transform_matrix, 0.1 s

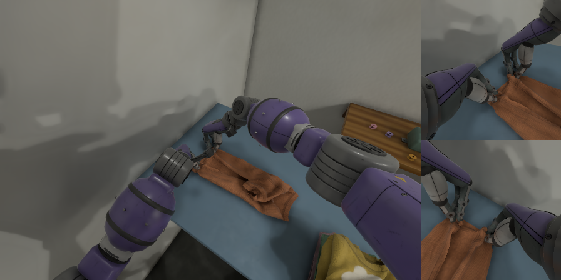R 583 64 18, -15 0 -99, 46 89 -7, 0, tips 16 38 125, 22 51 126, 7 52 126, -13 47 122. L 499 110 21, 19 -32 -93, -81 -58 3, 0, tips 16 -39 126, 24 -51 126, 5 -48 126, -13 -49 121. Base. Head 8 48. Camera 151 11 545, 66 9 -74, 14 -99 0
right matrix: -0.876 0.458 -0.151 0.583 0.463 0.886 -0.001 0.064 0.134 -0.071 -0.989 0.018; gripper: 0.000; thumb: 0.016 0.038 0.125; index: 0.022 0.051 0.126; middle: 0.007 0.052 0.126; ring: -0.013 0.047 0.122
left matrix: 0.550 -0.813 0.194 0.499 -0.747 -0.582 -0.321 0.110 0.374 0.031 -0.927 0.021; gripper: 0.000; thumb: 0.016 -0.039 0.126; index: 0.024 -0.051 0.126; middle: 0.005 -0.048 0.126; ring: -0.013 -0.049 0.121
base: 0.000 0.000 0.000
head: 0.139 0.836

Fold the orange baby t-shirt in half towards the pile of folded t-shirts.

right matrix: -0.877 0.459 -0.144 0.581 0.462 0.887 0.009 0.062 0.131 -0.058 -0.990 0.025; thumb: 0.021 0.081 0.098; index: 0.018 0.024 0.111; middle: 0.005 0.039 0.118; ring: -0.013 0.048 0.122
left matrix: 0.549 -0.813 0.196 0.498 -0.747 -0.582 -0.320 0.107 0.374 0.030 -0.927 0.027; thumb: 0.022 -0.089 0.097; index: 0.018 -0.024 0.111; middle: 0.006 -0.034 0.118; ring: -0.012 -0.047 0.121
